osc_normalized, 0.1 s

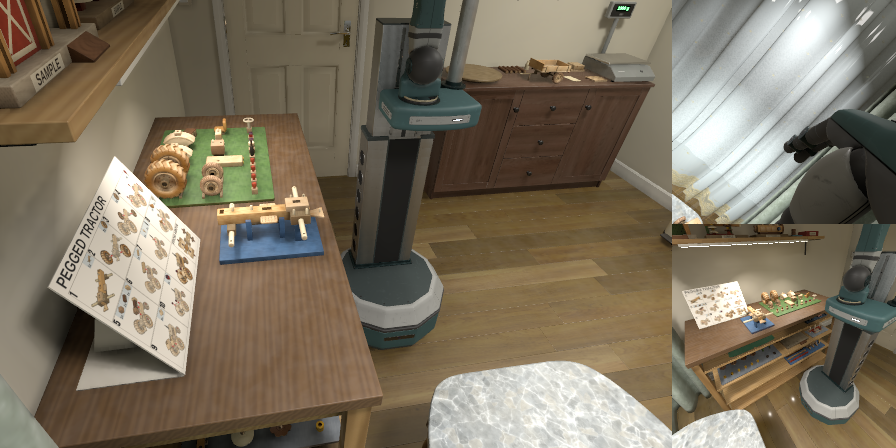R 534 41 1510, 42 4 -91, 91 2 42, 96, tips 15 -12 123, 21 106 124, 4 106 125. Base. Camera 1337 -535 1560, -79 17 -59, 18 98 4

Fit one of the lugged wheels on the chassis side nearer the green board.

[0.027, -0.131, -0.076, 0.003, 0.007, -0.067, -1.00, 0.000, 0.000, 0.000, 0.000, 0.000, 0.000, 0.000, 0.000, 0.000, 0.000, 0.000, 0.000]
